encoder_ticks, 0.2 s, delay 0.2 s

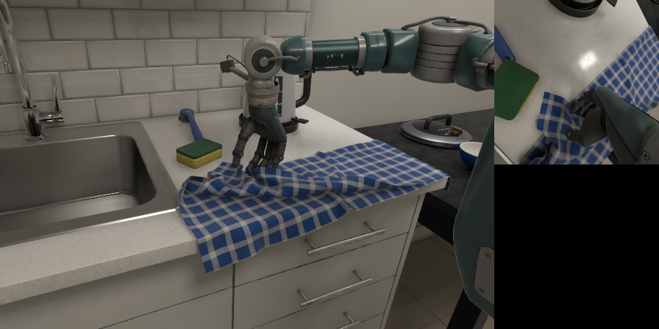R joints 95 10 -97 76 -87 88 -43, 557 103 32, -18 52 -83, 26 -79 -55, 35, tips 15 20 125, 21 71 126, 4 70 126, -12 71 122, -28 70 109. Torso joints 663. Camera -32 380 354, 81 -39 -44, -41 -91 3
3124,2156,949,2911,1063,3051,1563,35,15,20,125,21,71,126,4,70,126,-12,71,122,-28,70,109,663

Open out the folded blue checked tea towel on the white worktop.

3126,2160,939,2913,1067,3043,1560,19,15,29,125,21,62,126,4,60,126,-12,61,122,-28,63,109,663
